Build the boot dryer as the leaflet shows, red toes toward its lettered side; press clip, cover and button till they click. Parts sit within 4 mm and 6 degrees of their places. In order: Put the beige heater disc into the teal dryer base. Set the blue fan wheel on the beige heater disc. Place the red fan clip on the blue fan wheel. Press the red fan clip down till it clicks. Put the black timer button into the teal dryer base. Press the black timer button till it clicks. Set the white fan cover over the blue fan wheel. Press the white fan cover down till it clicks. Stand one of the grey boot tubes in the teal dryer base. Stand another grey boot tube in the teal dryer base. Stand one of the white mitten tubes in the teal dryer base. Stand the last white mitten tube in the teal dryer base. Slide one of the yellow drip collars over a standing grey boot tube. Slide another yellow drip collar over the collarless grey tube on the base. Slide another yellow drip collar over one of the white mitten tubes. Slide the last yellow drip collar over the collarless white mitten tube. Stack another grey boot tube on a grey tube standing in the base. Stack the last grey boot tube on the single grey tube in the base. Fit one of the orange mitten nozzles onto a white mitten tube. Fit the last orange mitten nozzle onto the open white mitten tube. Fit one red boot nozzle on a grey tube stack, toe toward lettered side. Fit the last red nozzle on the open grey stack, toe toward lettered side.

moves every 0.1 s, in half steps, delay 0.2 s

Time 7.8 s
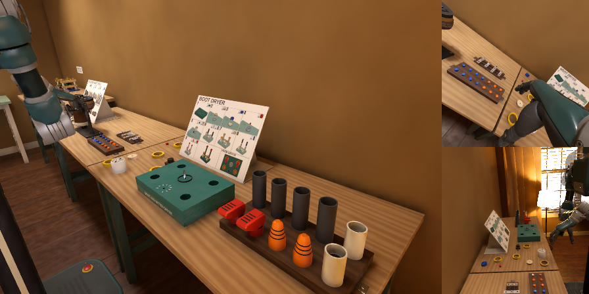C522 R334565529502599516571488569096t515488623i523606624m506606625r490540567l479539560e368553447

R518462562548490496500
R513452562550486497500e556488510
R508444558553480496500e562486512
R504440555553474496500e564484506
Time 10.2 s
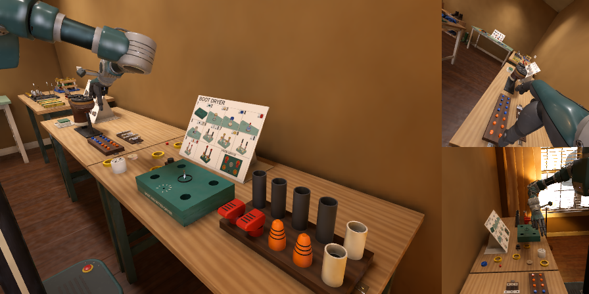C522 R365555537475596513442474577096t515488623i523606624m506606625r490540567l479539560e441499448

R570500494487518476500
R555498495490514481500
R537498497492510486500
R520498499496506492500
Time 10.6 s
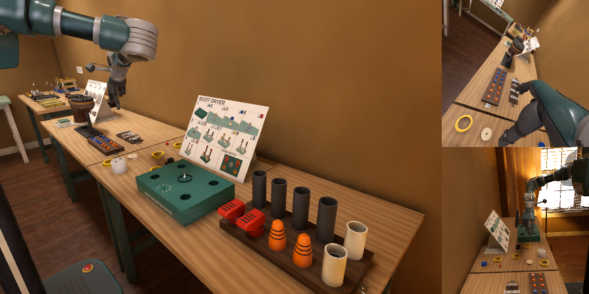C522 R384556535495600503450495586096t515488623i523606624m506606625r490540567l479539560e444493446

hold
R498500499
hold
hold
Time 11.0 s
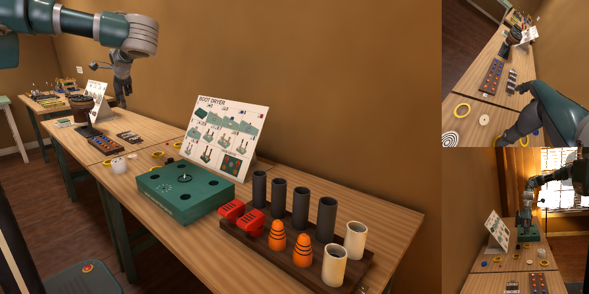C522 R389556534500600500453500588096t515488623i523606624m506606625r490540567l479539560e444492446

hold
hold
R494498500
hold
hold
R496500499
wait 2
R497504501
R497514501e501508503
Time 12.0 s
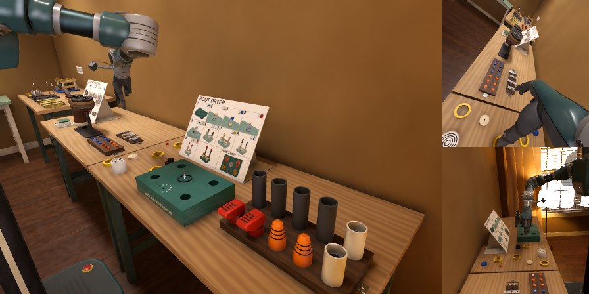C522 R388556534500600500453500588096t515488623i523606624m506606625r490540567l479539560e444492446

R496526499e501520503
R496534499e502534501
R498542499e500542500
R497550501e498548499
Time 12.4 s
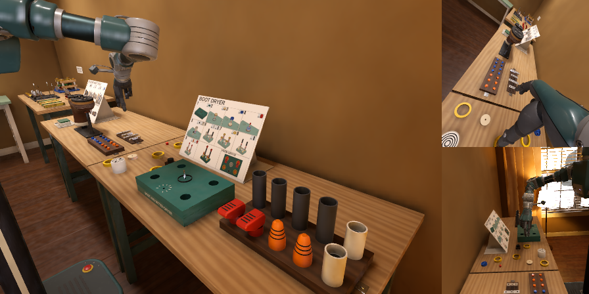C522 R388561534500600500453500588096t515488623i523606624m506606625r490540567l479539560e444496446

R497550501e497546501
R496544501e500542500
R496544499e500544500
R498542499e500544500
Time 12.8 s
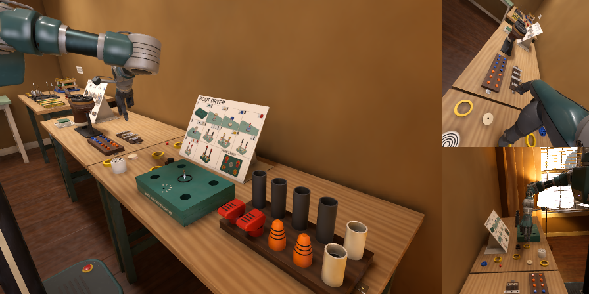C522 R388572534500600500453500588096t515488623i523606624m506606625r490540567l479539560e444506446

R498542499e500544500
R498542499e500544500
R498544499e500544500
R497544501e500544500
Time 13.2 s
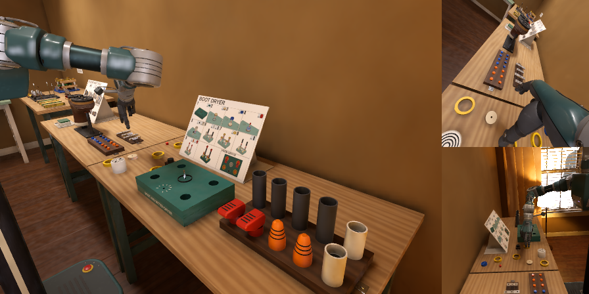C522 R388581534500600500453500588096t515488623i523606624m506606625r490540567l479539560e444516446

R497542501e500544500
R496542501e500544500
R496544499e500544500
R498546499e500546500
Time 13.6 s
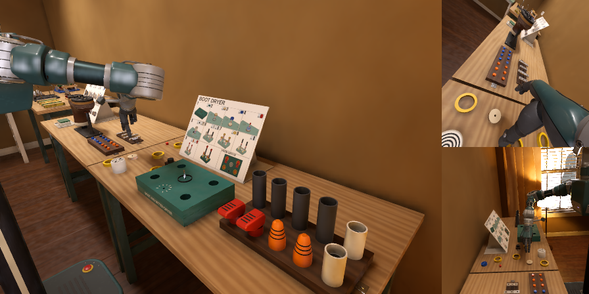C522 R388591534500600500453500588096t515488623i523606624m506606625r490540567l479539560e444526446

R498544499e500546500
R498544499e500546500
R498544499e500544500
R497542501e500544500
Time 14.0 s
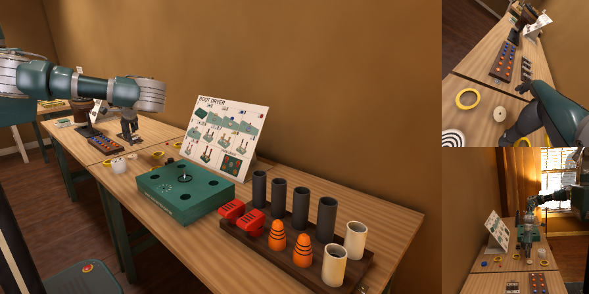C522 R388599534500600500453500588096t515488623i523606624m506606625r490540567l479539560e444533446

R497536501e500540500
R496528499e502534501
R496518499e503520499
Re500510500
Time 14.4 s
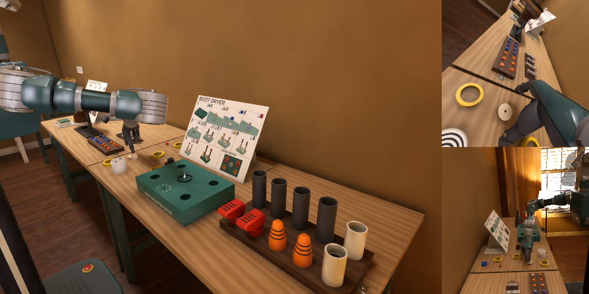C522 R388608534499600500453500588096t515488623i523606624m506606625r490540567l479539560e444542446

hold
hold
hold
R497502501t500503501i500494501m500497500
R499504504t500508501i500489501m500492500
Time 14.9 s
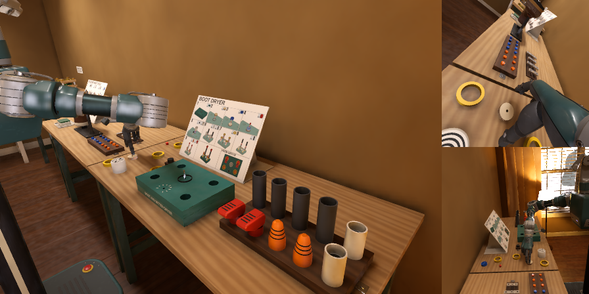C522 R388609534500600500453500588096t515488623i523606624m506606625r490540567l479539560e444545446

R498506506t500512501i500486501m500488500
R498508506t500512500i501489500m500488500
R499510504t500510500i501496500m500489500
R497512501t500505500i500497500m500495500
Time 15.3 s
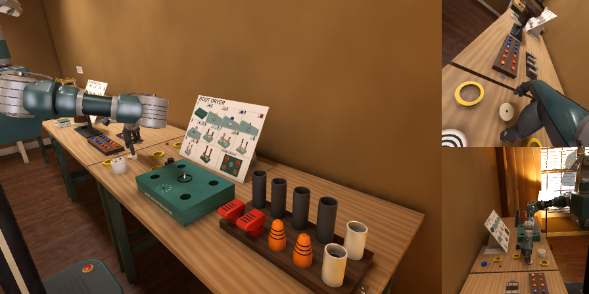C522 R388611535499600500453500588077t515500624i523590626m506594625r490540567l479539560e444546447

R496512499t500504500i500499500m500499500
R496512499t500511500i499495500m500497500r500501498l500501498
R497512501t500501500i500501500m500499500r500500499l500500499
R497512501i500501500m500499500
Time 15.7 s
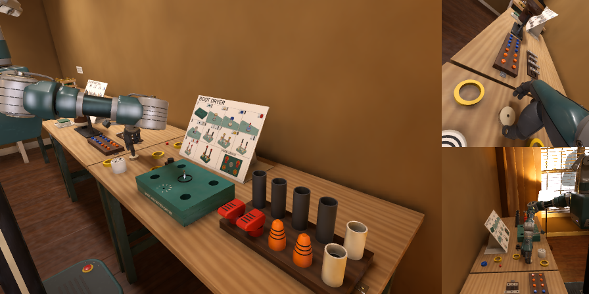C522 R388613535500600500453500588067t515506624i524588626m506589625r490540566l479539560e444547447

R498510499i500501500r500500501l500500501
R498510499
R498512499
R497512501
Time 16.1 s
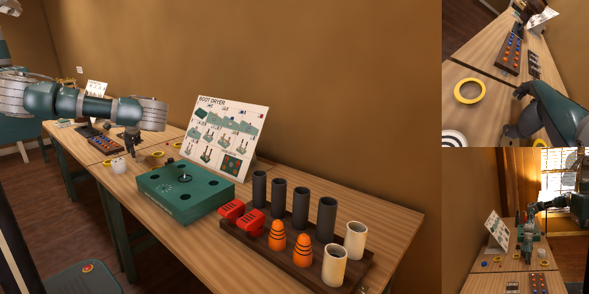C522 R388615535500600500453500588066t515507624i524588626m506588625r490540566l478539559e443548447

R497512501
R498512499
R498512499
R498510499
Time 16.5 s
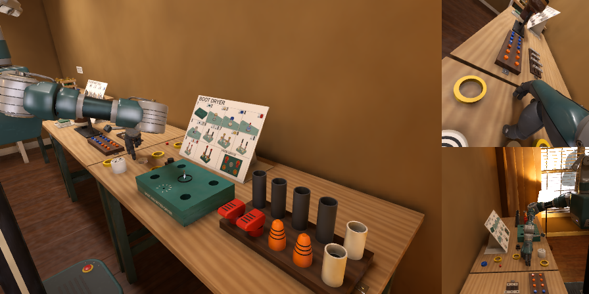C522 R388618535499600500453500588066t515507624i523587626m506588625r490540566l478539560e443550447

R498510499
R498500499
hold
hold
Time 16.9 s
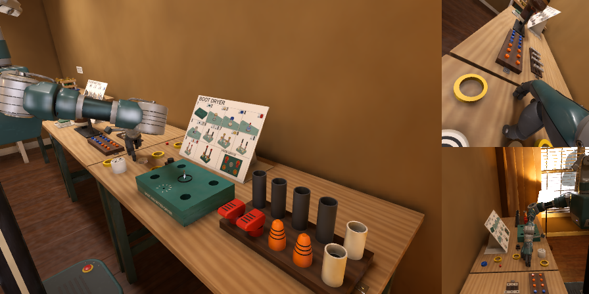C522 R388619535500600501453499588066t515506624i523587626m506587625r490540566l478539560e442551447

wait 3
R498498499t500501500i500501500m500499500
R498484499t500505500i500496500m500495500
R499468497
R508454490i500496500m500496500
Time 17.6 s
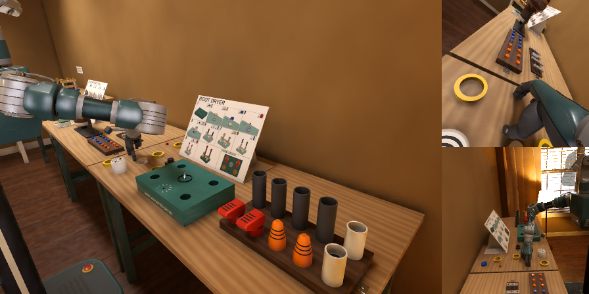C522 R388619535500600500453500588066t515507624i523587626m506587625r490540566l478539560e443551447

R522448480t500505500m500498500
R540460468t501518498i500492499m500491498r500500498l501500498
R551476459498500499500t500504500i500498500m500497500r500500499l501500500
R551492459t499495500i500501500m500502500r500500501
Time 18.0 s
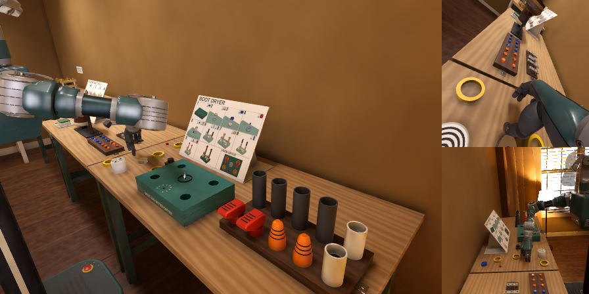C522 R391610533500600500453499588056t515512624i523583626m506582625r490540566l478539560e445546443

R542504466t499490501m500505501r500500501l500500501
R525516479
R510520489e501498492
R503514497e501498498
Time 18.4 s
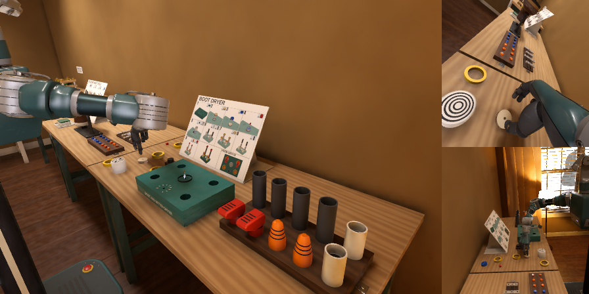C522 R402608525500600500453500588052t515514624i523581625m506581625r490540566l479539560e448542432

R500504500501502498500
R498500499
hold
hold
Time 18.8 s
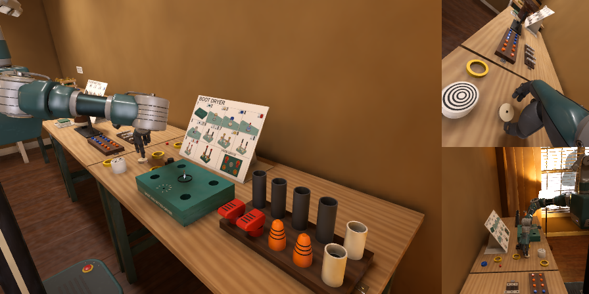C522 R403611523500600500453500588055t515512625i523582625m506582625r490540566l479539560e448542430

hold
hold
R497498501
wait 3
R497518501
R498536499
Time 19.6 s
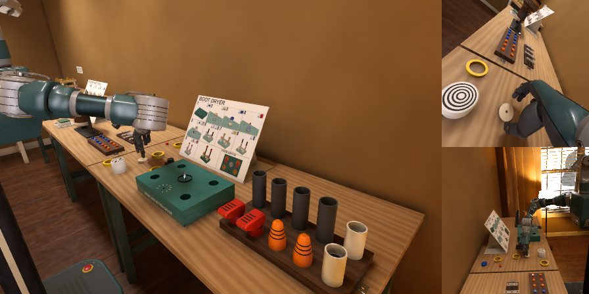C522 R404611523500600500454500589055t515512625i523582625m506582625r490540566l479539560e448542430

R498540499
R498532499
R496520499
hold
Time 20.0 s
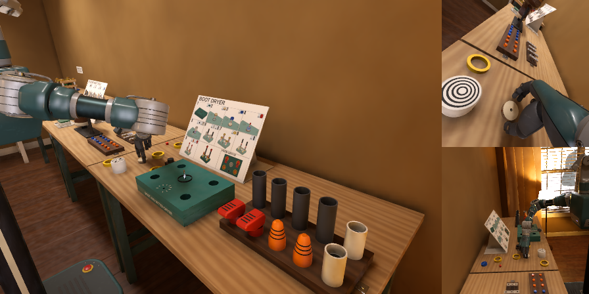C522 R404617523500600500454500589055t515512625i523582625m506582625r490540566l479539560e447545431

hold
R497498501
Rt500504500i500497500m500497500
Rt500507500i500495500m500495500
R498498499i500495500m500495500
